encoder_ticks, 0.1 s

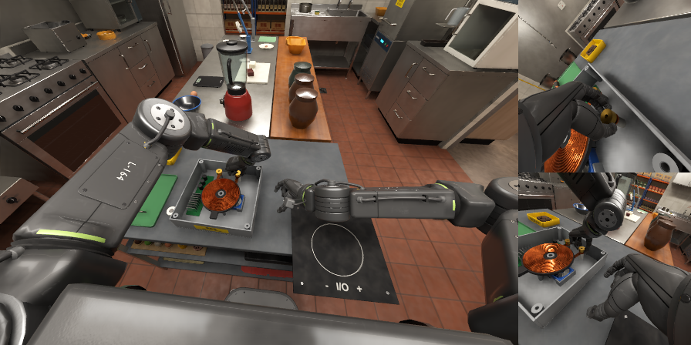R joints 77 46 -103 134 26 -57 106, 403 -25 153, -6 43 -90, 99 16 1, 40, tips 12 3 105, 13 75 105, 5 36 62, -8 34 56, -17 33 50. L joints 92 7 -133 71 84 -81 147, 563 141 63, 0 0 -100, -18 -98 0, 23, tips 13 -21 104, 20 -56 106, 5 -57 105, -8 -34 55, -18 -33 50. Torso joints 824. Base. Head 6 52. Camera 130 7 628, 62 6 -78, 10 -99 0
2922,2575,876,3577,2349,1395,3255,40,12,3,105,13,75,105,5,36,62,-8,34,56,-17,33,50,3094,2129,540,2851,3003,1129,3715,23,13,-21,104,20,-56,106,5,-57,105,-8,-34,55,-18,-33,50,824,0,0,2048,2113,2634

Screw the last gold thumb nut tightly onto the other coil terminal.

2922,2575,876,3578,2349,1395,3255,40,12,4,104,13,75,105,6,36,62,-8,34,55,-17,33,50,3094,2129,540,2851,3003,1129,3715,4,13,-26,104,19,-52,105,5,-53,105,-8,-33,55,-18,-33,49,824,0,0,2048,2113,2634
